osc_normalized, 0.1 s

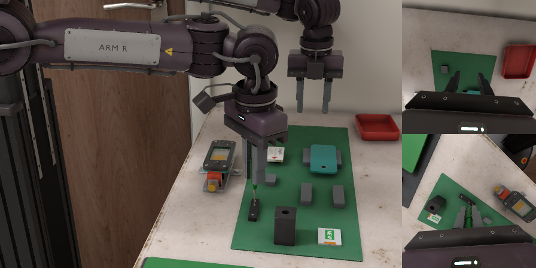R 381 -100 70, 0 0 -100, -66 75 0, 13. L 470 215 65, 0 0 -100, 100 1 0, 42. Base. Camera 464 -847 496, -20 88 -42, 98 21 -4

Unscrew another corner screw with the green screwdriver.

[0.002, 0.001, -0.007, 0.000, 0.000, 0.000, 0.99, 0.000, 0.000, 0.000, 0.000, 0.000, 0.000, 0.24, 0.000, 0.000, 0.000]
